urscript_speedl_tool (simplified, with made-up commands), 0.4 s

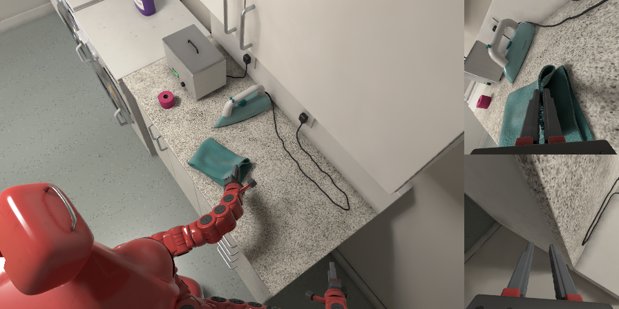R 372 1295 214, 20 66 72, 5 -74 67, 27. L 24 1230 596, 8 49 87, 64 64 -43, 5. Camera 1290, 0 88 47, 100 0 0

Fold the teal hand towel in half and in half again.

right: speedl(in_tool([0.000, 0.000, 0.000, 0.00, 0.00, 0.00]), a=5)
right: rq_move(169)
left: speedl(in_tool([-0.017, 0.056, -0.008, 0.03, 0.11, 0.17]), a=5)
left: rq_move(254)
